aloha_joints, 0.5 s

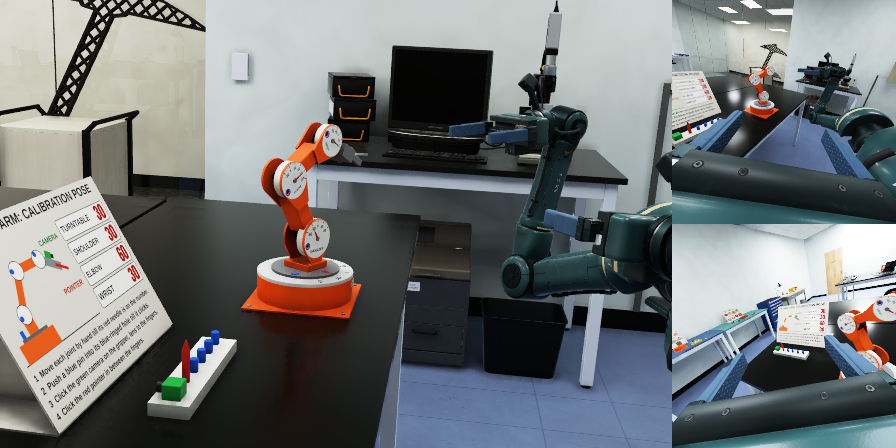R joints 40 55 55 121 -91 104 7, 312 -442 365, 95 30 -8, 30 -95 -4, 107. L joints 55 28 -2 129 -77 75 -4, 334 79 332, 14 -99 -7, -99 -13 -10, 110. Torso joints 342. Base. Camera 793 946 546, -16 -96 -24, -99 16 4
[0.955, 0.496, -0.041, 2.251, -1.336, 1.308, -0.065, 1.00, 0.691, 0.964, 0.965, 2.119, -1.582, 1.812, 0.119, 0.98, 0.342, 0.000, 0.000, 0.000]

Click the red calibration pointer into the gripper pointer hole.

[0.952, 0.496, -0.040, 2.253, -1.336, 1.308, -0.067, 1.00, 0.576, 1.060, 0.604, 2.177, -1.783, 1.544, 0.281, 0.37, 0.343, 0.000, 0.000, 0.000]
